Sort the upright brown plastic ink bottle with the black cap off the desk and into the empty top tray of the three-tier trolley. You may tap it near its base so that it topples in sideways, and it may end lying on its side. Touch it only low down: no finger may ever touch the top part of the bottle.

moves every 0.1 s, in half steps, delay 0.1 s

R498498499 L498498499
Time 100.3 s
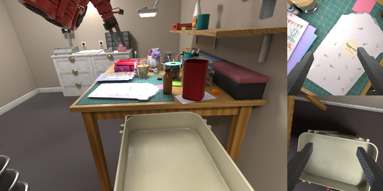C525 R555501310523594524507523403080e500458273 L467521475530595512555494417080e430473424

L503506489501502498500e486516496
L518522470504502493500e464540490
R499498496 L536542446507506490500e444570479
L547558426508508485500e439584468
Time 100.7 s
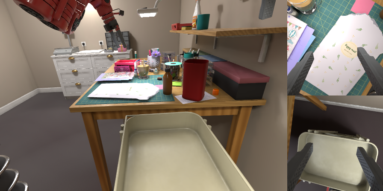C525 R555502310522594524507523403080e500458274 L469523473532594514554494416080e427476423

Re503498497 L554566415508510479500e443586454
Re504500499 L558568412509512474500e448584444
L560570412511512474500
L562570413513512473500
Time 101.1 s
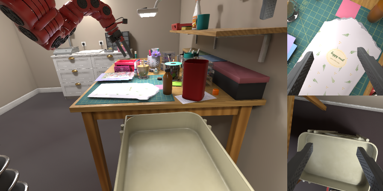C525 R555502310522594524507523403080e500457273 L479536458542589518548494413080e417490416

L563572417513512473500
L564572421513512473500
L567574424515512473500
L569574430515512473500
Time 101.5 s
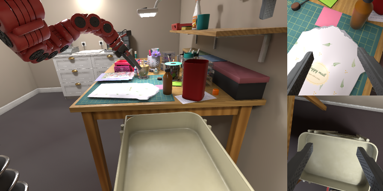C525 R555502310522594524507523403080e500458273 L491549444556580521541495409080e412504404

L570576440515510475500
L571576452515508479500
L568568468513506482500
L560558484511506486500
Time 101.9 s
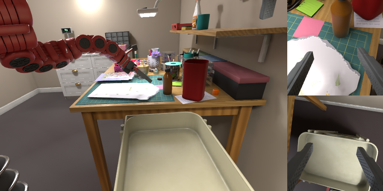C525 R555502310522594524507523403080e500458273 L505563434568569524535498406080e414518393

L540542495508502491500
L520522498
hold
L498498501502500499500
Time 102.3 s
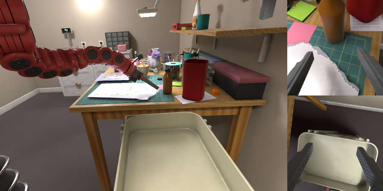C525 R555502310522594524507523403080e500458273 L512570433572565525533499406080e420525390

hold
hold
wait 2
L498496499
L495494497
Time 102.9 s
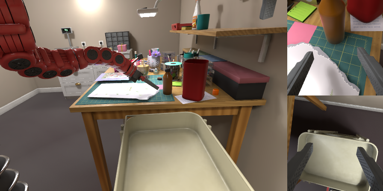C525 R555502310522594524507523403080e500458273 L512570433572564525533500406080e420525390

hold
hold
hold
L525512507
L553526516
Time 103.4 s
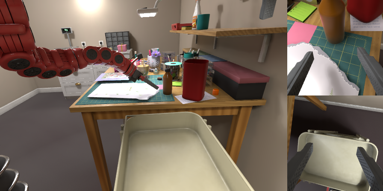C525 R555502310522594524507523403080e500458273 L511570433572564525533500406080e419525389

L575538522
L584540523
L577536521
L568526520
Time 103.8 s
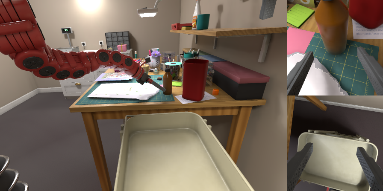C525 R555502310522594524507523403080e500458273 L523577437573564525533499405080e433529391

L550518514
L536510510
L521504502
L509500502
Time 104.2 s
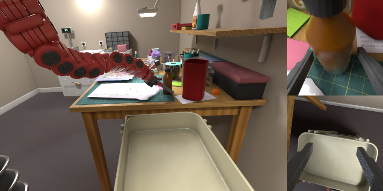C525 R555502310522594524507523403080e500458273 L534581440573564524533499405080e445529392

hold
hold
hold
L498496499502500499460
L498496499502500499460
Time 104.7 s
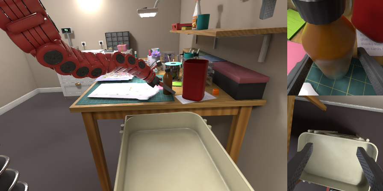C525 R555502310522594524507523403080e500458273 L535582441572564525533500406080e447529392

L499496498500500500460
L499496498500500500460
L499496498500500500460
L498496499500500500490
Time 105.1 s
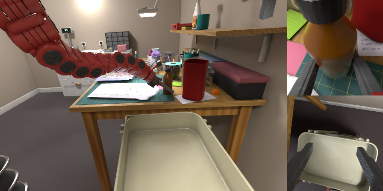C525 R555502310522594524507523403080e500457273 L535581441572564525533500406051e447529392

L498488499500500500490
L498474499500500500490
L499460498
L499452498
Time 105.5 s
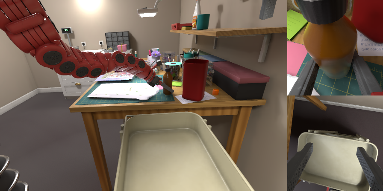C525 R555502310522594524507523403080e500458273 L535580441572565526533500406051e446528392

L499458498
L498476499
hold
hold
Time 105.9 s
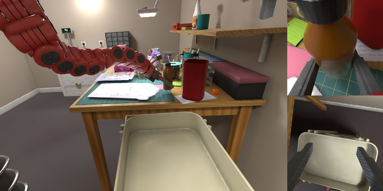C525 R555502310522594524507523403080e500457273 L535574441572564526533500406051e445526394

L496496472500506500500e491498496
L496496443500512500500e480500489
L494496408501520502500
L493496385499528502500
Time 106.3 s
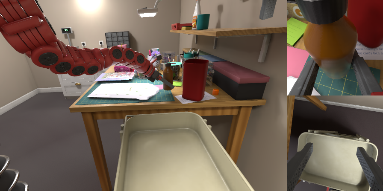C525 R555502310522594524507523403080e500457273 L535574437573565524531500405051e443526393

L493498369499534502500
L494498358497538503500
L494496358499542502500
L491496355498544501500e481506478
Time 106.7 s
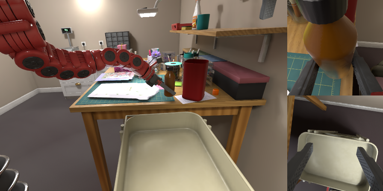C525 R555502310522594524507523403080e500457273 L534574415574566510513501401051e437528387

L491498355498544499500
L493494354498544499500
L491496357497542497500
L491494355497540497500
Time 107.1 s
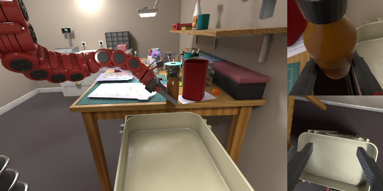C525 R555502310522594524507523403080e500457273 L532574389574567491487501401051e433529382

L491496355496538495500e499514467
L489498357496534495500e503514466
L490514365499524496500e499520454
L490532374499514498500e500528442
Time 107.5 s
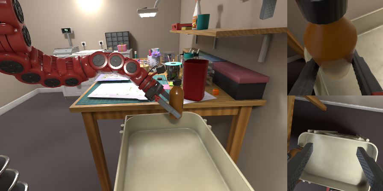C525 R555502310522594524507523403080e500458273 L531574364571565473465500406051e432531376

L492554396499506498500e498534444
L494568423
L496576451
L494576473
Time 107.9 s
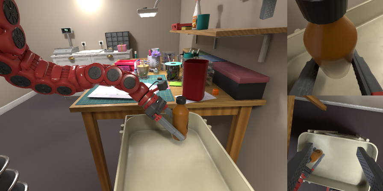C525 R555502310522594524507523403080e500458273 L530583344570564468459500409051e432537367

L496568487
L494556495
L498542499
L496530501
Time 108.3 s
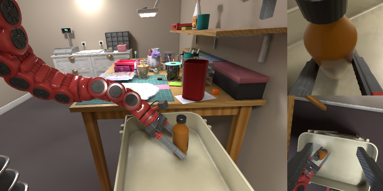C525 R555502310522594524507523403080e500458273 L530596340570564468459500409051e433542363

hold
hold
L498502501
hold
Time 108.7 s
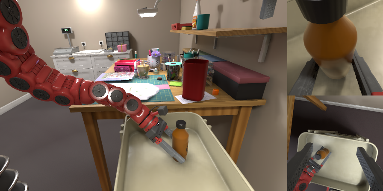C525 R555501310522594524507523403080e500458273 L530600340570564469459500409051e433543362

hold
L498502501500500500529
hold
hold
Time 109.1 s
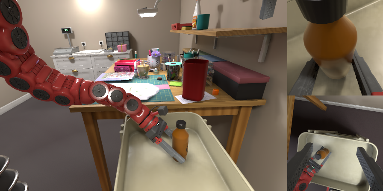C525 R555502310522594524507523403080e500458273 L529600340570564469459500409055e433543362

hold
hold
hold
L491488505e493494510
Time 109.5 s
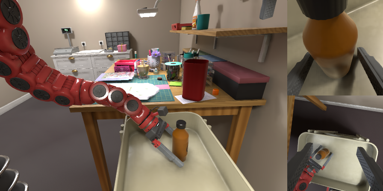C525 R555501310522594524507523403080e500458273 L529600340570564468459500409080e433543362

L474474512e475486520
L452456522
L432440530
L422422533
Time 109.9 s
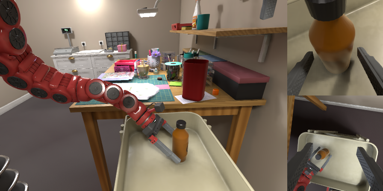C525 R555502310522594524507523403080e500457273 L526596343570564469459501409080e429541365

L420412532
L429406527e429436535
L438402522498502499500e440432530
L447410518e447436520
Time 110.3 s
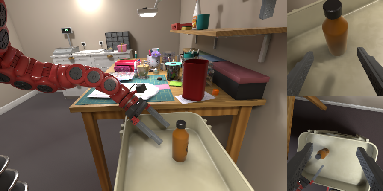C525 R555501310522594524507523403080e500457273 L512581349571564470460501408080e414532370

L456420515e459450508
L470442511e474466503
L483468505
L492488500
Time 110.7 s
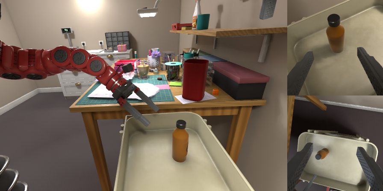C525 R555502310522594524507523403080e500458273 L504566352571564470460501408080e406522372

hold
hold
hold
hold
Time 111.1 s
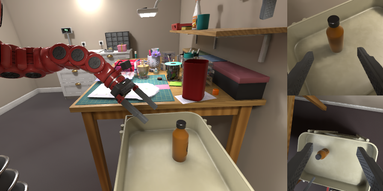C525 R555502310522594524507523403080e500457273 L503565352570564469459500409080e405521372

hold
hold
hold
hold
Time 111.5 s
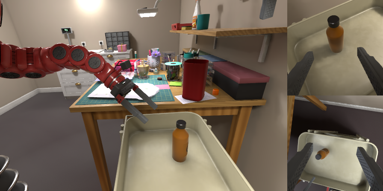C525 R555502310522594524507523403080e500457273 L503565352570564469459500409080e405521372

hold
hold
hold
hold
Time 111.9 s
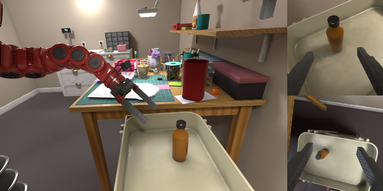C525 R555502310522594524507523403080e500457273 L503565352570564469459500409080e405521372

done
